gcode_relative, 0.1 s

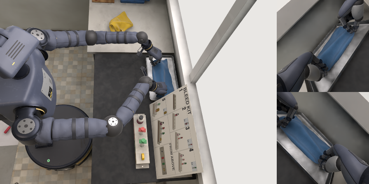R 708 16 841, 5 0 -100, 99 12 5, 0, tips 14 40 125, 24 48 124, 2 49 126, -10 40 61, -21 39 55. L 725 223 840, 5 -2 -100, -89 46 -5, 0, tips 15 -37 125, 25 -49 125, 4 -47 125, -10 -40 61, -21 -40 55. Base. Camera 368 -518 1995, 17 42 -89, 98 -16 11

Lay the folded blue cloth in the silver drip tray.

T1 G91 G1 X-0.1 Y0.1 Z1.7
T2 G91 G1 X0.0 Y0.0 Z0.0 A0.0 B0.0 C0.0 S0.3
T2 M100 (little) 0.1 0.2 -1.1
